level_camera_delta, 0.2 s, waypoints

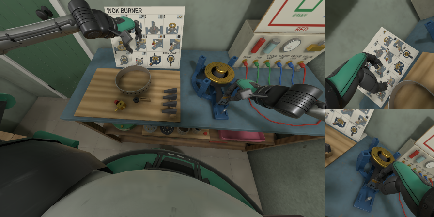R 277 401 263, -13 98 13, 9 -12 99, 0, tips 15 40 124, 24 52 126, 6 53 125, -10 43 56, -22 42 50. L -132 290 479, 4 94 34, -47 32 -82, 50, tips 15 -15 124, 24 -79 125, 6 -79 125, -10 -40 66, -21 -39 59. Base. Head 14 57. Camera 512, -2 88 47, 100 2 0

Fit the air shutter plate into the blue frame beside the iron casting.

R500514500500500501500t503520492i498489495m499491495r500499500l500500500 L500500500500500500501t500501500i500501500m500500500r500500499l500500500 B500500500
